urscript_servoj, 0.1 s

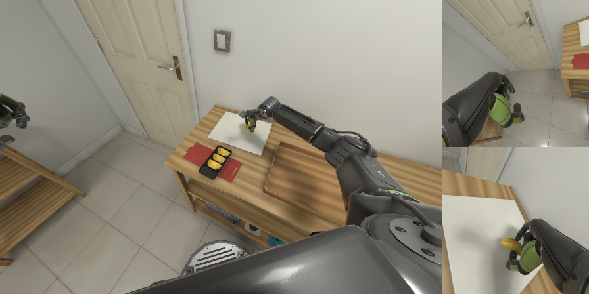R joints 58 44 -61 74 49 -54 28, 632 -304 56, 1 0 -100, 100 3 1, 15, tips 18 25 106, 17 66 109, 6 44 65, -10 41 58, -22 41 52. L joints -2 111 29 120 98 -72 41, 402 331 376, 1 1 -100, -100 0 -1, 15, tips 17 -26 107, 18 -68 108, 6 -43 74, -10 -40 66, -22 -39 60. Torso joints 448. Base. Head -14 50. Camera 97 -19 592, 62 -16 -77, -24 -97 0
servoj([1.0052, 0.7606, -1.0560, 1.2857, 0.8625, -0.9508, 0.4916]) # right
rq_move(216) # right
set_thumb([0.018, 0.025, 0.106]) # right
set_index([0.017, 0.066, 0.109]) # right
set_middle([0.006, 0.044, 0.065]) # right
set_ring([-0.010, 0.041, 0.058]) # right
set_little([-0.022, 0.041, 0.052]) # right
servoj([-0.0314, 1.9353, 0.5020, 2.1011, 1.7106, -1.2499, 0.7088]) # left
rq_move(216) # left
set_thumb([0.017, -0.026, 0.107]) # left
set_index([0.018, -0.068, 0.108]) # left
set_middle([0.006, -0.043, 0.074]) # left
set_ring([-0.010, -0.040, 0.066]) # left
set_little([-0.022, -0.039, 0.060]) # left
set_torso([0.448])
set_base([0.000, 0.000, 0.0000])
set_head([-0.2434, 0.8718])

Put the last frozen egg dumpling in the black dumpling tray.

servoj([0.9803, 0.8014, -1.0611, 1.3720, 1.1527, -0.8927, 0.0397]) # right
rq_move(226) # right
set_thumb([0.017, 0.026, 0.106]) # right
set_index([0.018, 0.061, 0.107]) # right
set_ring([-0.010, 0.042, 0.058]) # right
set_little([-0.021, 0.041, 0.052]) # right
servoj([-0.0339, 1.9371, 0.5023, 2.0995, 1.7100, -1.2481, 0.7085]) # left
set_thumb([0.017, -0.025, 0.107]) # left
set_middle([0.006, -0.043, 0.075]) # left
set_little([-0.021, -0.039, 0.060]) # left
set_head([-0.2410, 0.8716])
